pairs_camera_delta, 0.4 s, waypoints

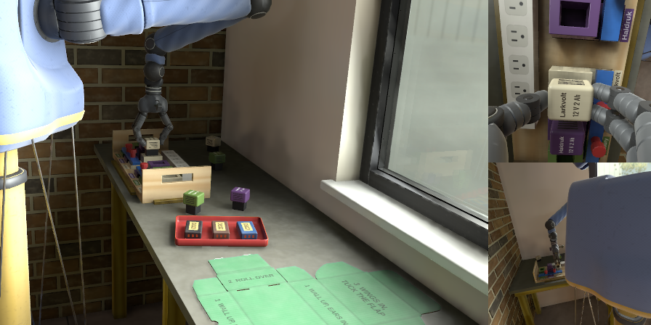R -352 -85 2103, -7 96 26, -92 4 -39, 48, tips 0 -35 176, 15 35 178, -15 35 177. Base. Camera 1518, 6 -96 -28

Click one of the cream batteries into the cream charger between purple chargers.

position x=-1 y=+15 z=+4 rotation rx=+0.1 ry=+0.0 rz=+0.1 grip=-15 thumb thumb_x=+0 thumb_y=+29 thumb_z=-10 index index_x=+0 index_y=-22 index_z=-7 middle middle_x=+0 middle_y=-23 middle_z=-6 | base forward=+0 left=+0 turn_left=+0.0
